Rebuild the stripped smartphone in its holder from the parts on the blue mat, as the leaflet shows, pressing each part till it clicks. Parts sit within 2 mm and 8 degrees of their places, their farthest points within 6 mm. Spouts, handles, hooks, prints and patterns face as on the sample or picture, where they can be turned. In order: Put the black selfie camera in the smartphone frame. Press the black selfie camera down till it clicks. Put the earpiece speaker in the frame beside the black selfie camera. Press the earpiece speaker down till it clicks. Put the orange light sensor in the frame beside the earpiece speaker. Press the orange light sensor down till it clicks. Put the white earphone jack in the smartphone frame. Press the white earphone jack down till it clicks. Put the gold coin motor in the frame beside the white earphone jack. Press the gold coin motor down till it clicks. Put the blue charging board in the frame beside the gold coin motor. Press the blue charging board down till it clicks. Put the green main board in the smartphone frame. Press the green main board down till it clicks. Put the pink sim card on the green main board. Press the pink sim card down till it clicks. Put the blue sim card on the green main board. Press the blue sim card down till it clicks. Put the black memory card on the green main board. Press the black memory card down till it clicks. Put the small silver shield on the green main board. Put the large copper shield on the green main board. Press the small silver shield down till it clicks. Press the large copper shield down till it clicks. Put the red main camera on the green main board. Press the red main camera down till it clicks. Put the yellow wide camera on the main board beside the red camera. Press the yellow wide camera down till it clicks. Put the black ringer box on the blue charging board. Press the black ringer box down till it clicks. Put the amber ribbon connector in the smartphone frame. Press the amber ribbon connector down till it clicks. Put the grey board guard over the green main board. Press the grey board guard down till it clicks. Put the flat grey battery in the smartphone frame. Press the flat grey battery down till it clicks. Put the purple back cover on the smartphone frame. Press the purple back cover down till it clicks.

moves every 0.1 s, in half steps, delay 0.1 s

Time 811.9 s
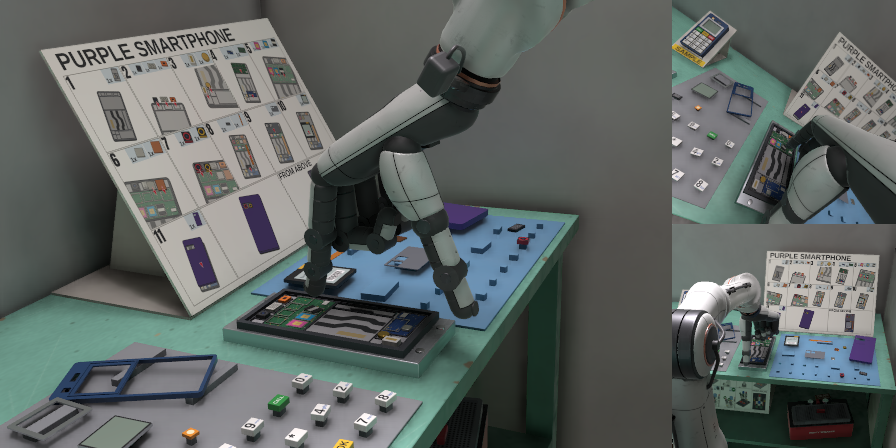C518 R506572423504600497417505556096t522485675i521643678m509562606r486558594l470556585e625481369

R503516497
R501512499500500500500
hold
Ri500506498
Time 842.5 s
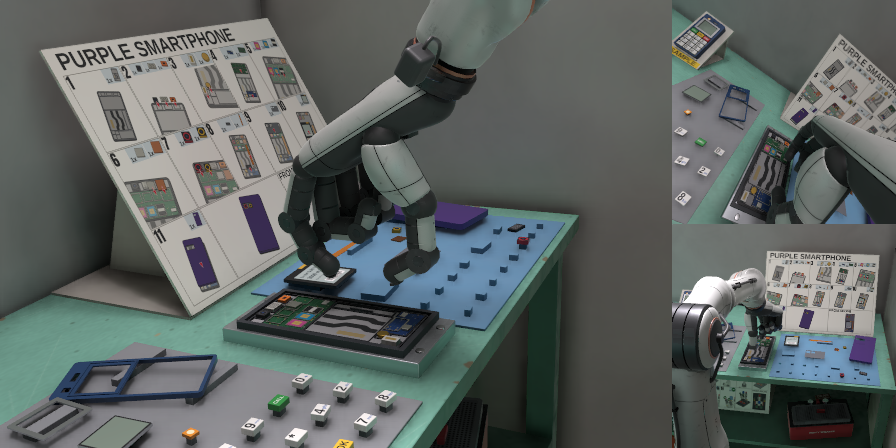C518 R502570428505600497416505554034t521528663i522606666m509561606r486557593l470555585e621481372

Rt501482507i500516504
Rt500483502i500519501
Rt500483500i501519500
R501504499t501481499i501514500
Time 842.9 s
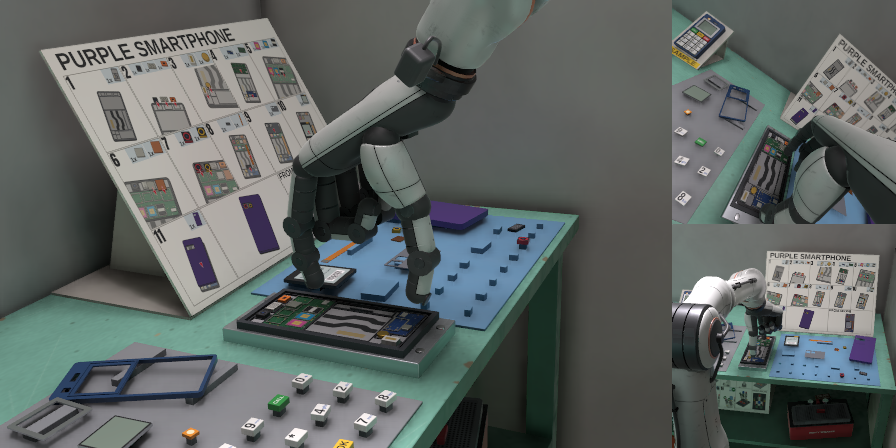C518 R502570428505600497416505554070t522505677i521630678m509561606r486557593l470555585e621481372

R499516490t500483499i501512499
R499524487t499488498i500509498
R499520493t499495499
R501512499
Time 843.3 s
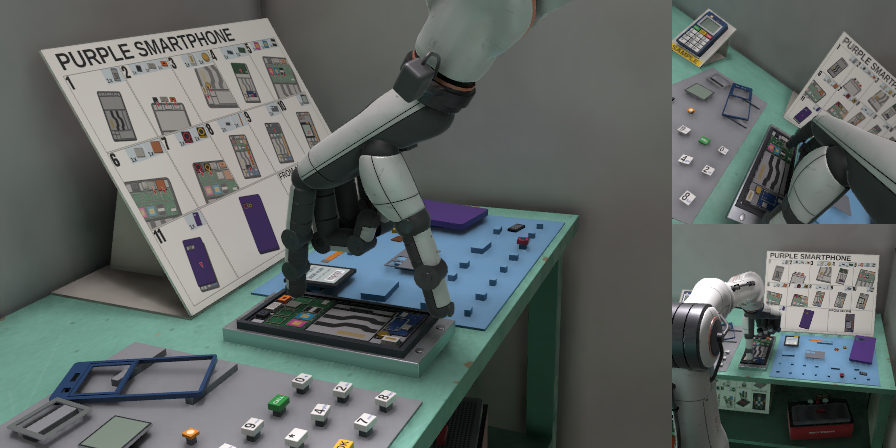C518 R502573426505600497416506554096t522486675i522645677m509561606r486557593l470555585e620481372

hold
Ri500501500
hold
R500500500
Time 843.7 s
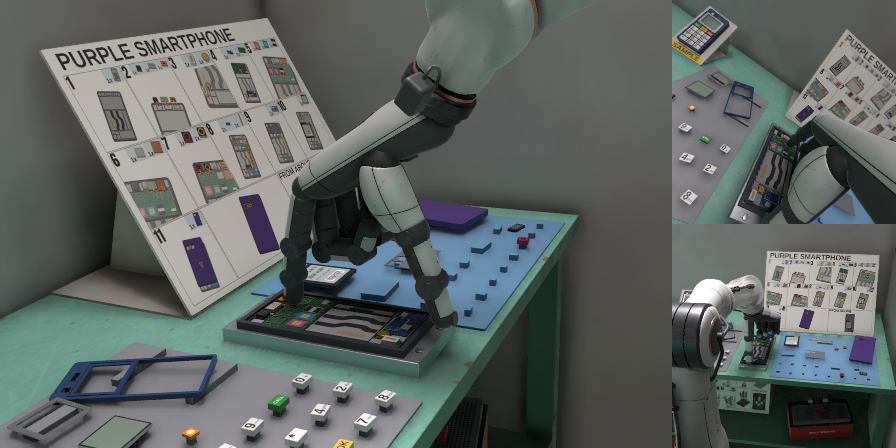C518 R502574426505600498416505554099t521484675i522648676m509561606r486557593l470555585e620481372

hold
R501500501500498500500
R504500504500494500500
R506500506499488499500
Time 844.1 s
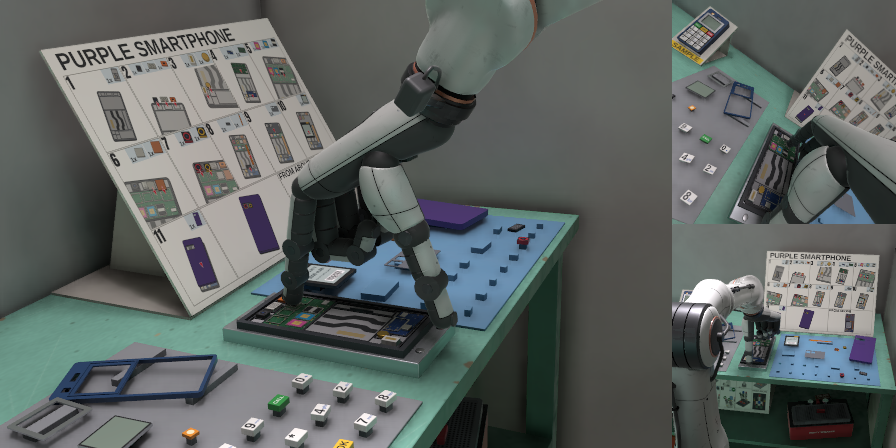C518 R502574426504600498415505553099t521484675i521648676m509561606r486557593l470555585e620481372

R504498507499486499500
R504498507500490500500
hold
R503498500i500501499
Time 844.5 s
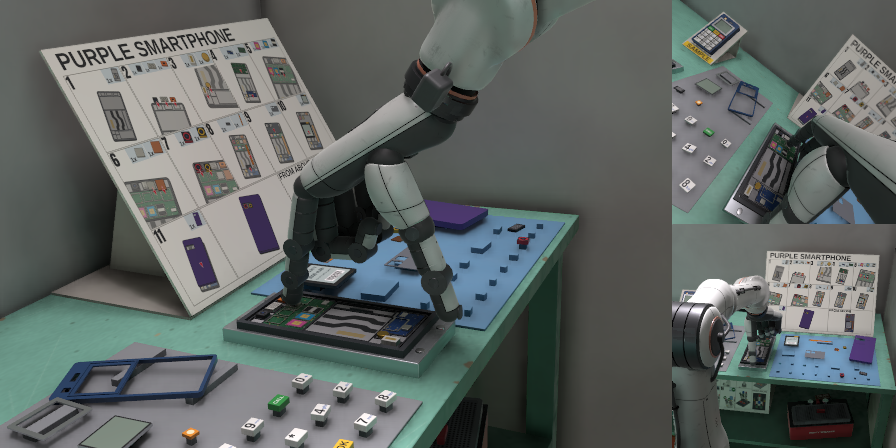C518 R503574427505600498411505546099t521484675i521648676m509561606r486557593l470555585e620481372

R503492500
R501484501
R503476506
R505476509i500505498
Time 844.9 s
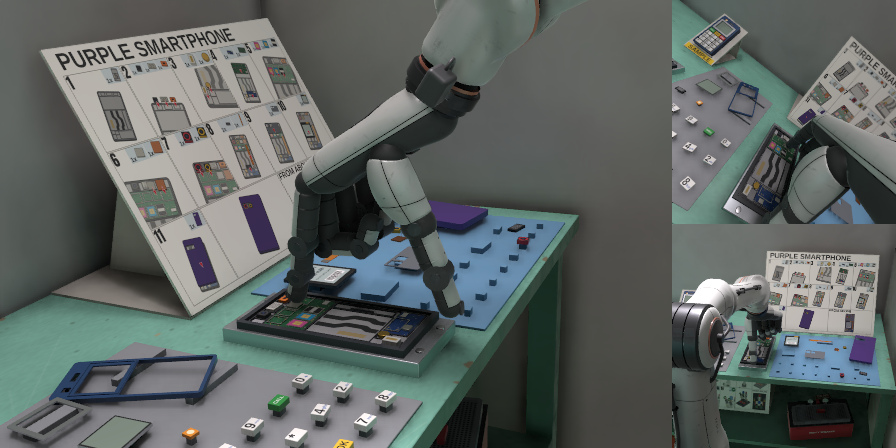C518 R503573427505600498411505546097t521484675i522643678m509561606r486557593l470555585e620481372

R507486507
R504494507
R501496504i500506498
hold
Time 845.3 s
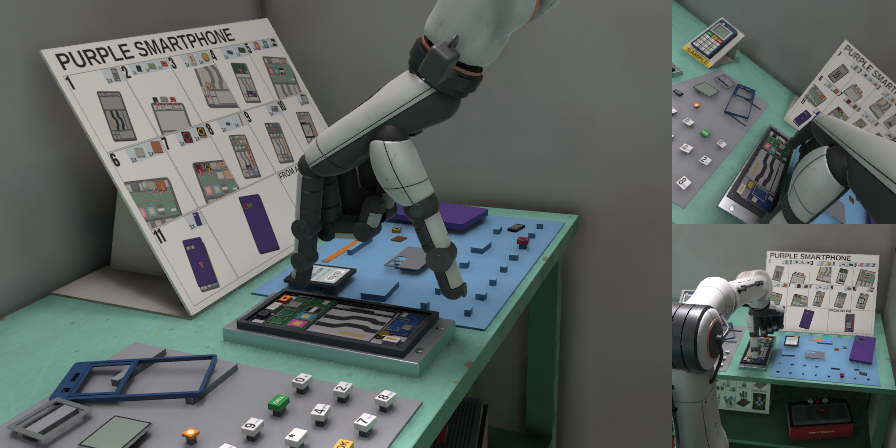C518 R504569429505600498411505546096t521484675i522642678m509561606r486557593l470555585e621481372

hold
Rt500504501i500501500
hold
hold
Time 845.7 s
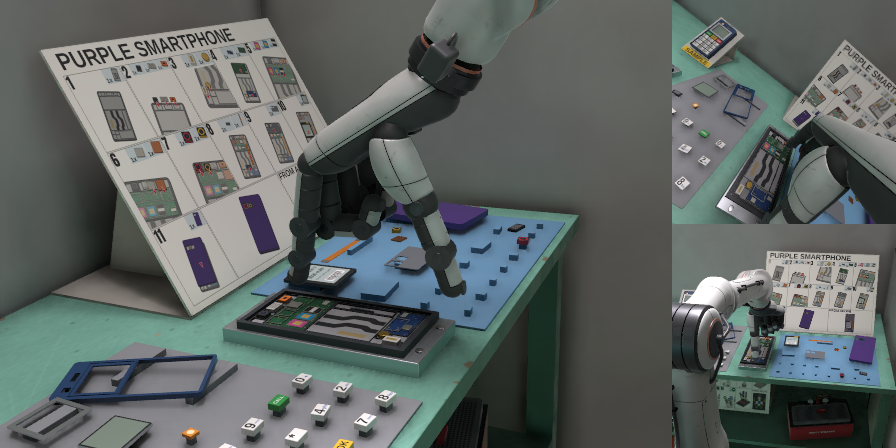C518 R504569429505600498411505546097t521485675i522645677m509561606r486557593l470555585e621481372

hold
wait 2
R500504494t500498500i500502500
R499508490t500496499i500504499
R499514490i500503499
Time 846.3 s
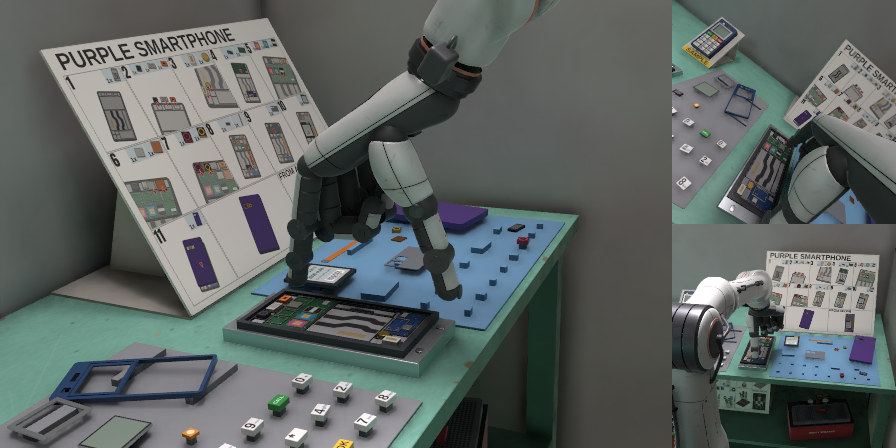C518 R504570428505600498411505546095t522487676i522646677m509561606r486557593l470555585e621481372

R499518493
R499518496
R501512499
R503510500
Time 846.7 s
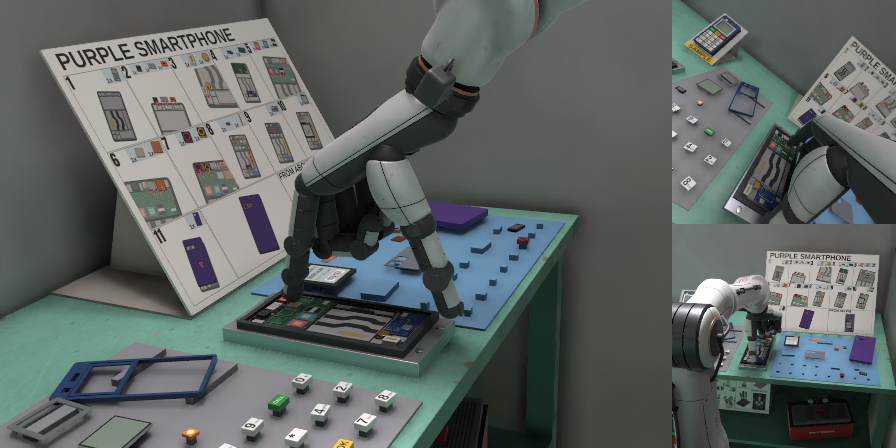C518 R503574427505600498411505546099t522485675i522649676m509561606r486557593l470555585e620481372

R503510500499500499500
R503514500499500496500
R503522500497500494500
R504530499496500493500i500498501
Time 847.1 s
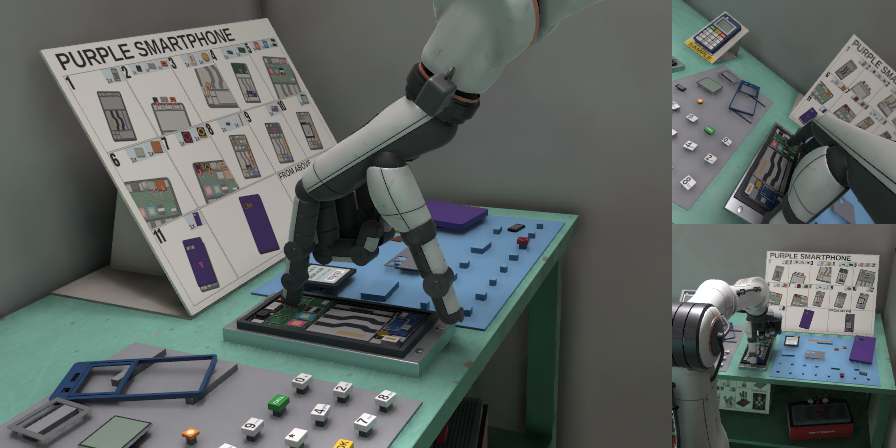C518 R503575427505600498411505546100t522485675i521650676m509561606r486557593l470555585e620481372

R506536497495500489500
Ri501497501
R506534497i502497501
hold
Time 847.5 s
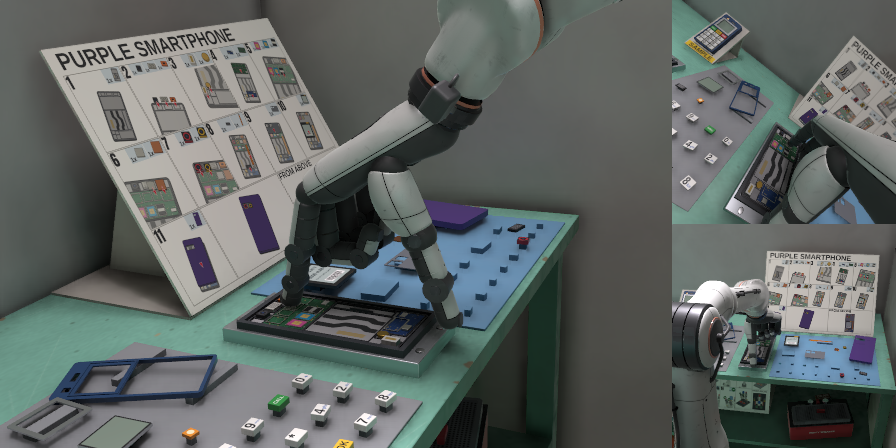C518 R503576427503600499411503545100t522484675i520649676m509561606r486557593l470555585e620481372

hold
Ri503498501
hold
hold
R506520497i503498501
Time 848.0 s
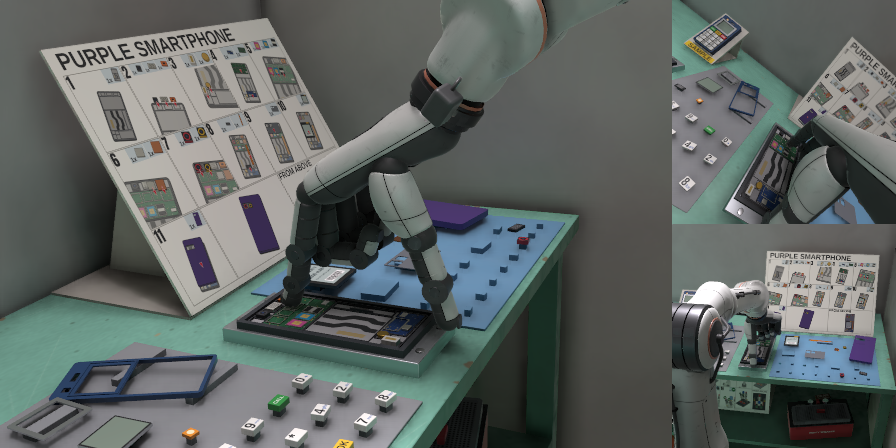C518 R503576427502600500411502546099t522484675i521648676m509561606r486557593l470555585e620481372

R506508497t500508501i502494502
R506496503t500513501i501489502
R505484509t500516501i500486502
R509484521t499513500
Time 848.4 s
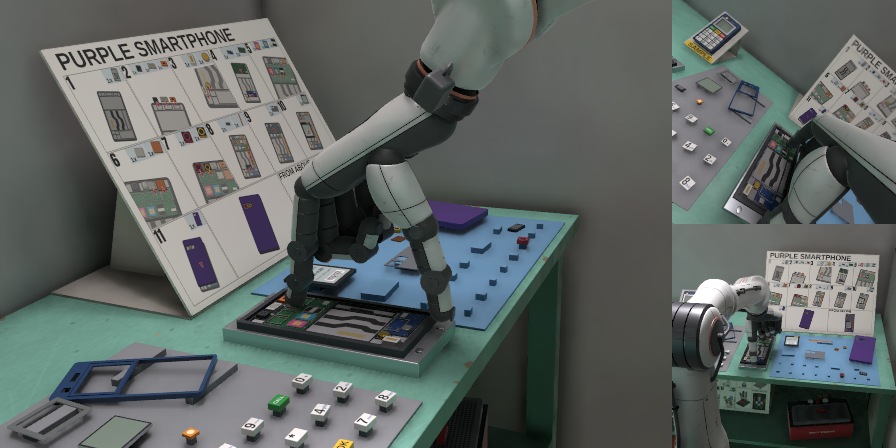C518 R503574428506600498411506546085t522495676i522641679m509561606r486557593l470555585e620481372

R511488534497502494500t499513500i499494498
R509492541499502499500t500514500i500494499
R510496543499504501500t501515500i500490500
R510496543497506503500t500512496i500488500
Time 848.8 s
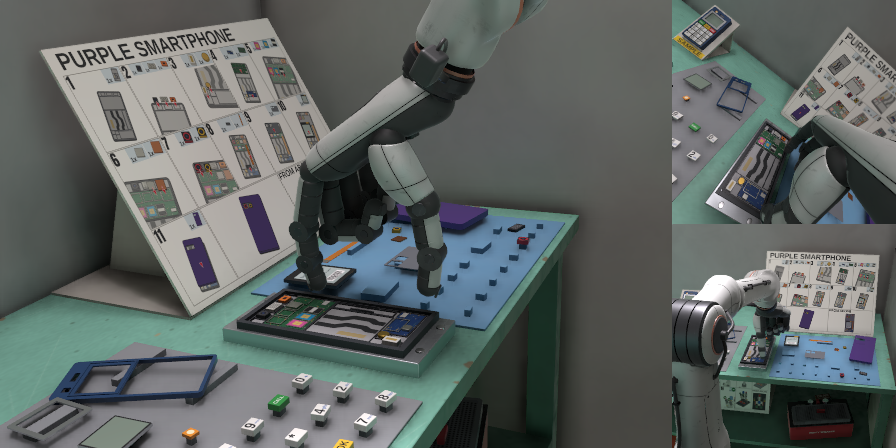C518 R505572436508600496412509547059t522514677i522627678m509561606r486557593l470555585e617481375

R510498543498506504500t500510494i500489500
R512498541500506503500t500509486i500489498
R510498540500506503500t501508485i500488490
R509498541500506506500t500503492i501488483
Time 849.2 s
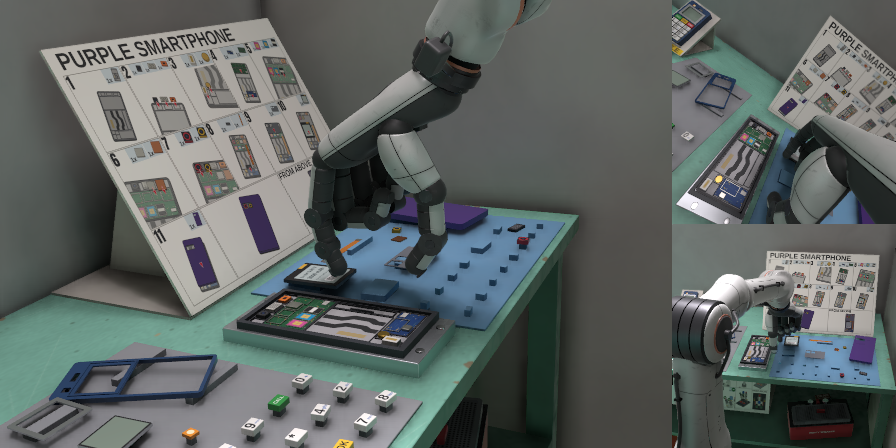C518 R507571444506600494414508550039t522527666i522614677m509561606r486557593l470555585e616482376

R510500540500506506500t502505491i502489481
R510500540500506503500t502510494i502490488
R510500540500506503500t502515495i502490495
R510498540500506506500t500509498i501490499
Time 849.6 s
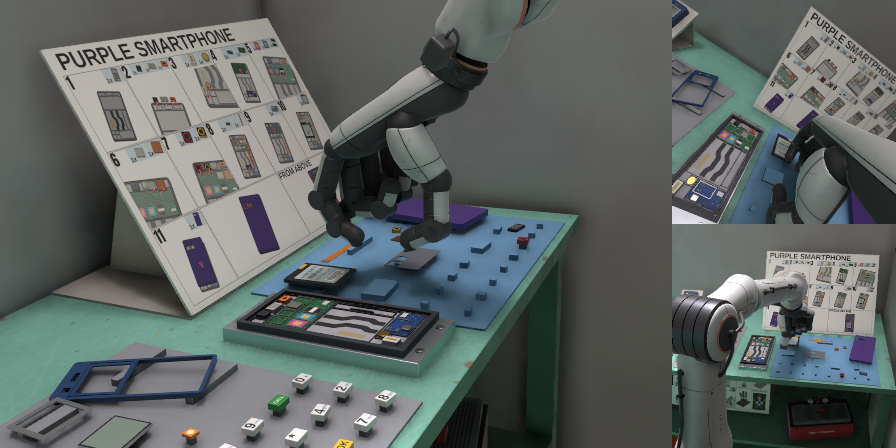C518 R509572454502600493416506554019t524538655i524596656m509561606r486557593l470555585e614482379

R512498541500506506500t500503500i501494500
R510500540500506503500i500495500
R509500541500506503500t501500500i500496500
R510498543500506506500t500502500
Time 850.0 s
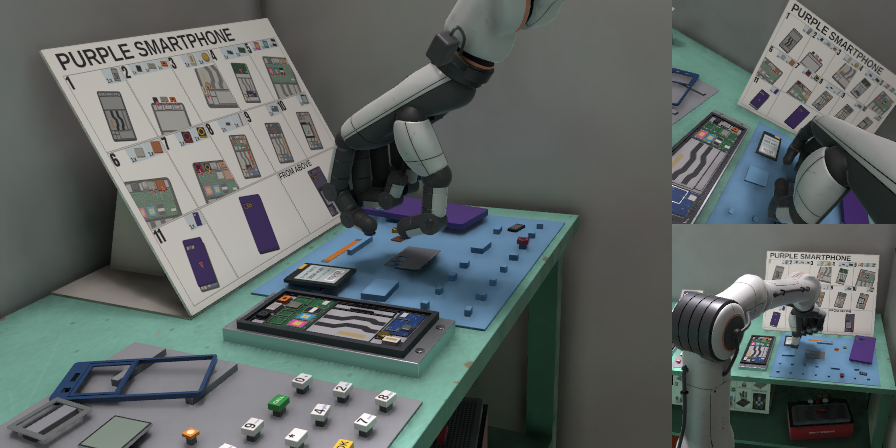C518 R511572462499600492418504558013t524542655i525590657m509561606r486557593l470555585e613483381

R512498541500506506500t500504500
R510500540498506504500t500504500
R510500540498506504500t501504498i501495498m500500498r500500499l500501499
R512498541500506503500t500501500i500499500m500501500r500500501l500501500
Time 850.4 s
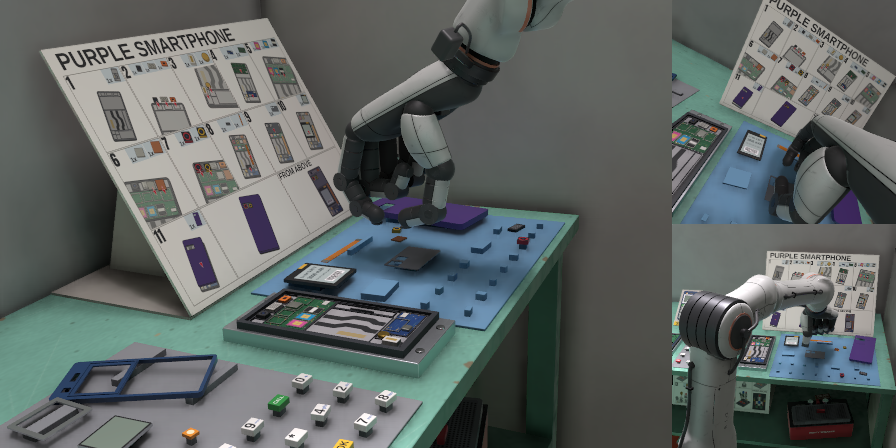C518 R513572472495599491421502562007t525546654i525587656m509561605r486557593l470555584e611484386

R510498540500506503500t500502499i501496499m500501499r499500500
R510498540498506504500t500507497i501493497m500500496r500501496l500500497
R510500540498506504500t500500501i500501501m500500501r499500500l500499500
R509500541500506506500r500500501
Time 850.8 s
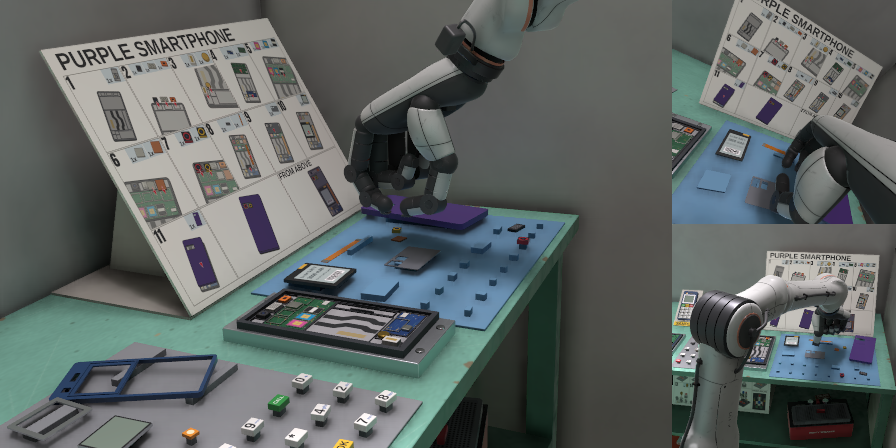C518 R514572480492599489424501565000t525550652i526581654m509562602r486558591l469556583e610485389

R509500538500506506500
R510502540498506504500l501500501
R510502540500506503500t500499500
R510506540500506503500
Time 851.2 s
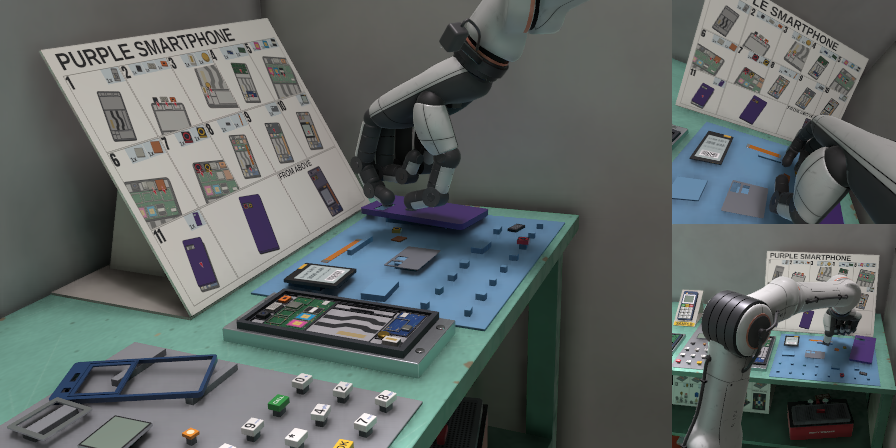C518 R516572491488599489427499568006t525547655i525586657m509562606r486557594l470555585e608487396

R510508537498504504500
R511516534498504504500
R508520528500504503500
R505520517
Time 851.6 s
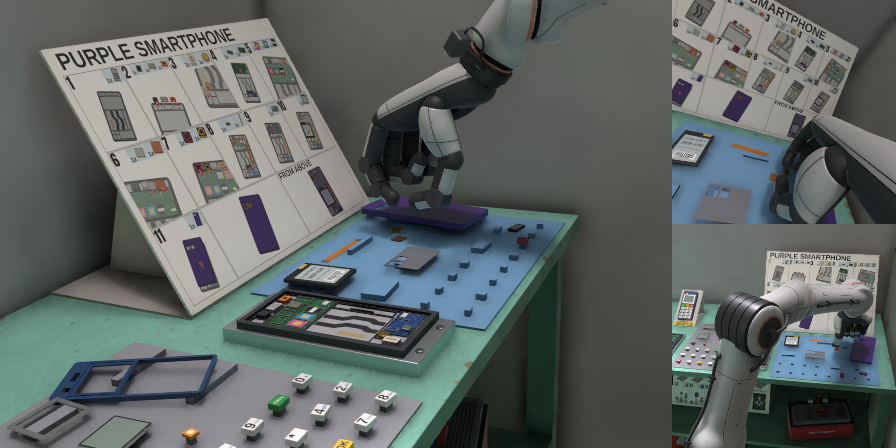C518 R518575497486598488429498570006t525547655i525586657m509562606r486557594l470555585e607488400

R503514509
R501508501
hold
hold
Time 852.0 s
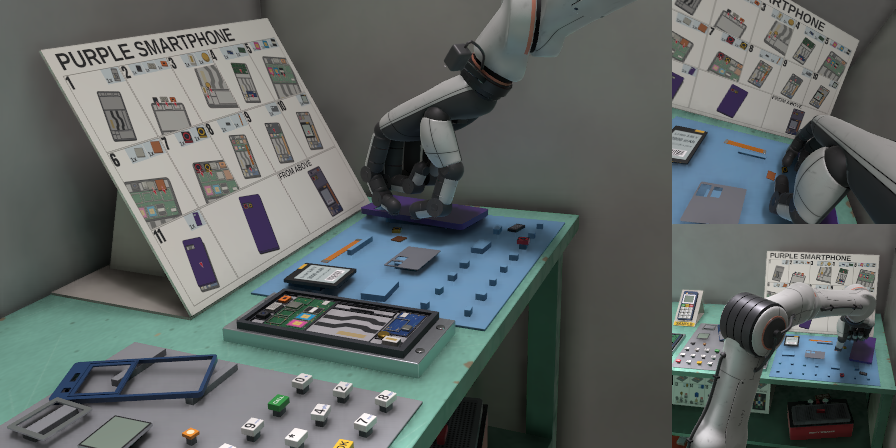C518 R518578499486598488429498570006t525547655i525586657m509562606r486557594l470555585e606490402

hold
hold
R495506491
R489514486
R489522486
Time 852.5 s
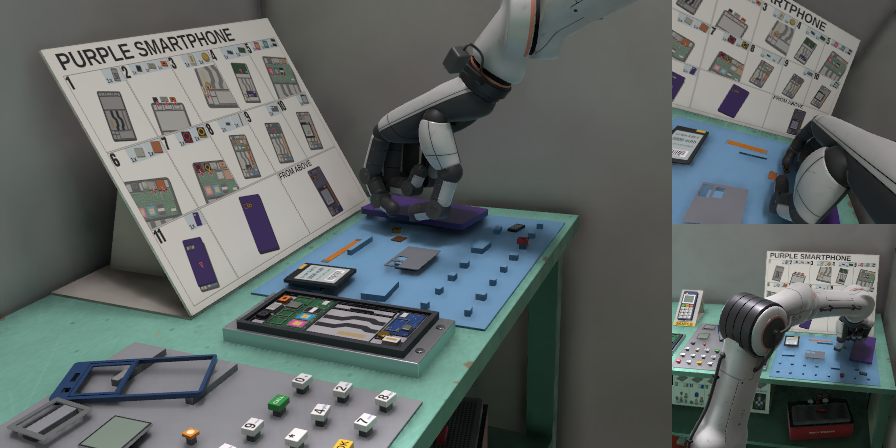C518 R517579498485598488429498570006t525547655i525586657m509562606r486557594l470555585e606489402

R493524490
R497522494
R500514497
R500508497
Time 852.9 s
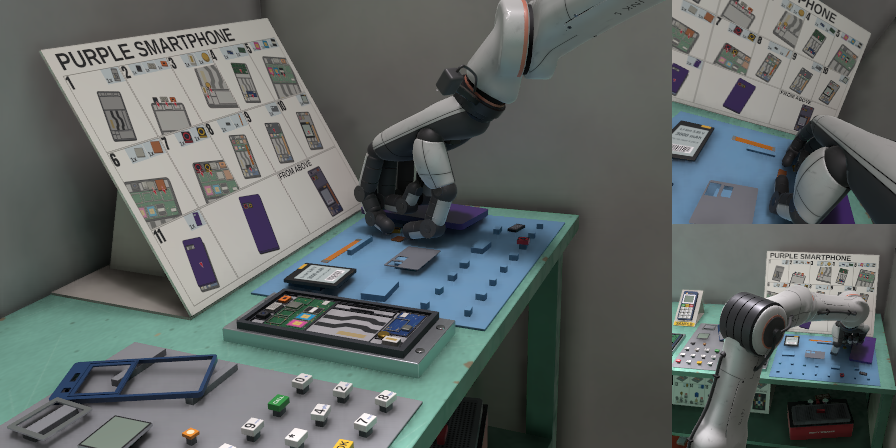C518 R516585497486598488429498570006t525547655i525586657m509562606r486557594l470555585e605490402

R501506499
R501504499
hold
Ri499501500
Rt499500501
hold
R500500500
R500498500t499502501i500497500
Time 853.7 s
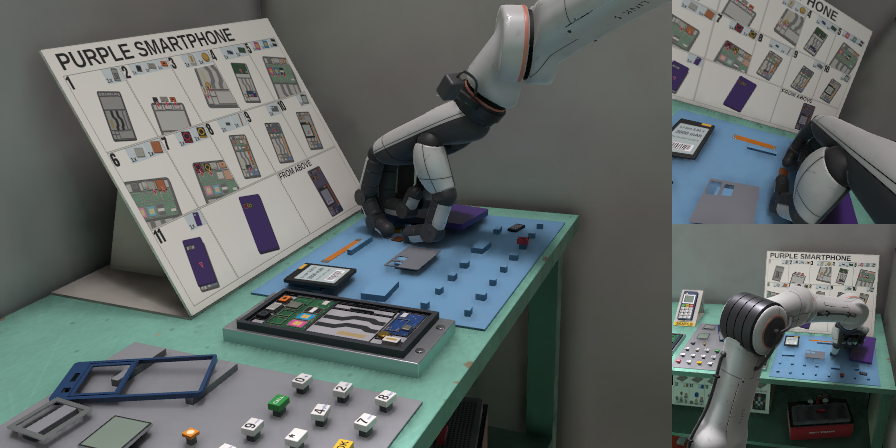C518 R516585497486598488429498571006t525547654i525587657m509562606r486557594l470555585e605490402

Rt500504500i501495500
R501498499t500505500i501495500
Ri501495500
Rt500503500i500495500
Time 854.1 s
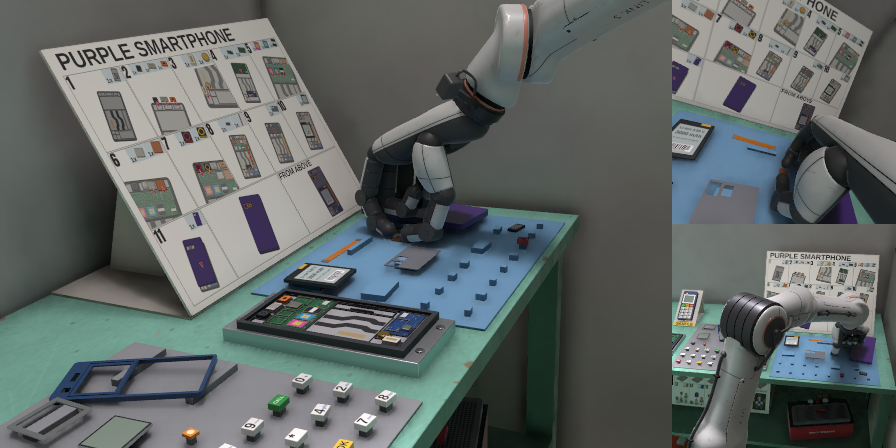C518 R516585497486598488429498571000t524551655i526582657m509562606r486557594l470555585e605490402

Rt500498500i500499500
Rt500501499i500497498m500500498r500500498l500501498
Rm500499495r500500496l501500496
Rt500503499i500497499r500500496l501500496
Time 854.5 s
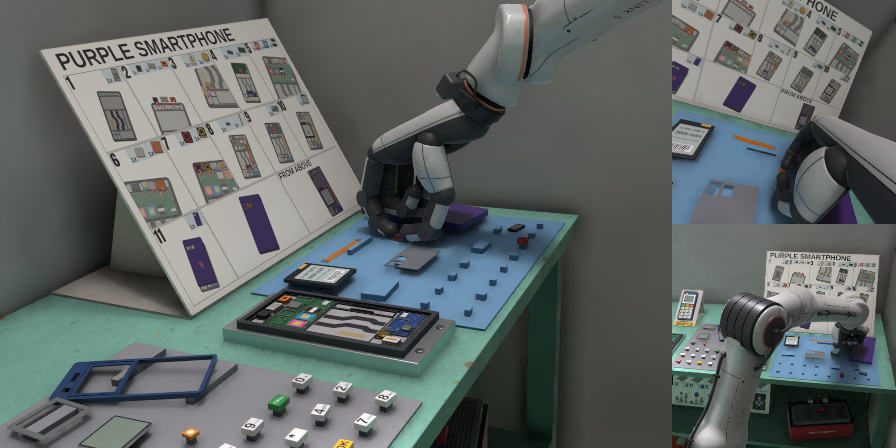C518 R516585497486598488429498571000t524551655i526580657m509562605r486557593l470556584e605490402

Rm500500495r500500496l501501496
Rm500500496r500501496
Rm500500496l500501497
Rm500501497r500501497l500501498
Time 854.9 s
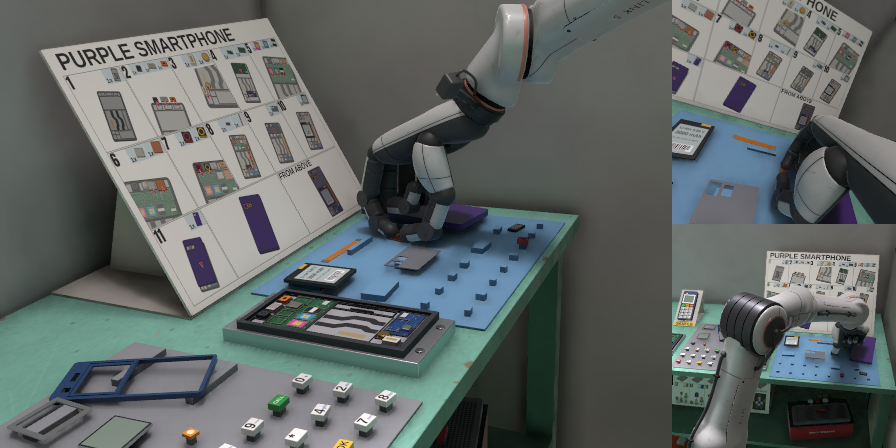C518 R516585497486598488429498571000t524551655i526580657m509561598r486558587l470557579e605490402

hold
R501494499
R501492499
R500488500
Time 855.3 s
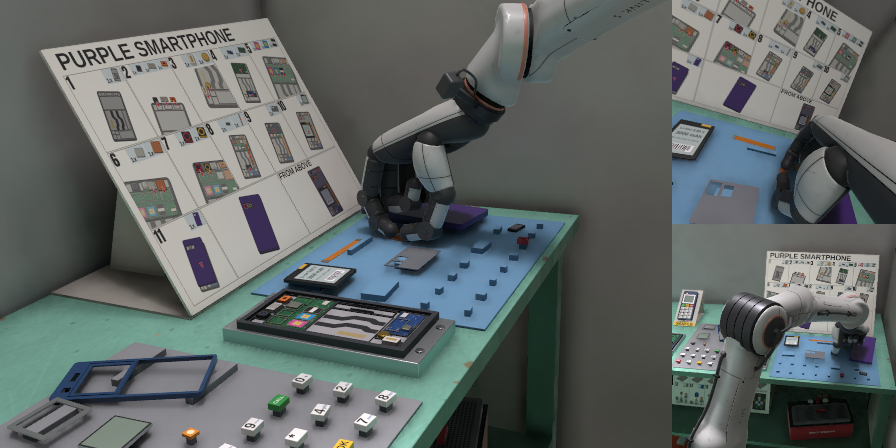C518 R516585497486598488429498571000t524551655i526580657m510562596r486558585l470557577e605490402

R499482499500502500500
R495464491500506500500
R491450481500512500500
R485452467500522500500
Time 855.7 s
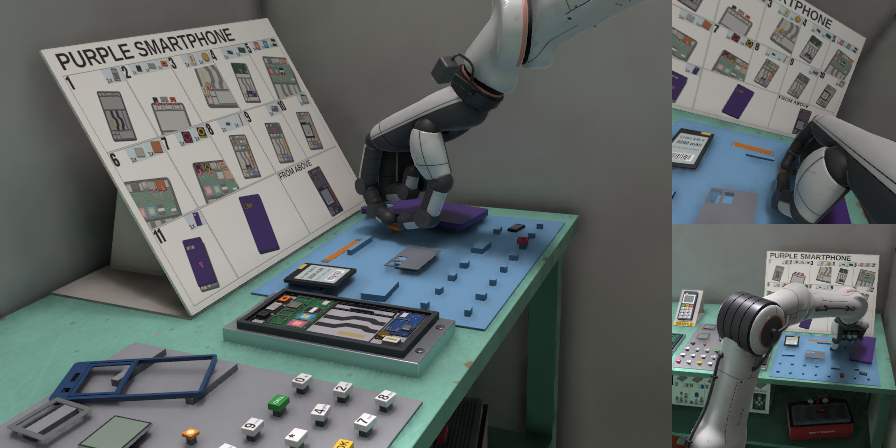C518 R514579496485598489432498573000t524551655i526580657m510562596r486558585l470557577e605489401

R480468456500528500500
R477480450500532500500
R480488450501532499500
R480492450501532499500
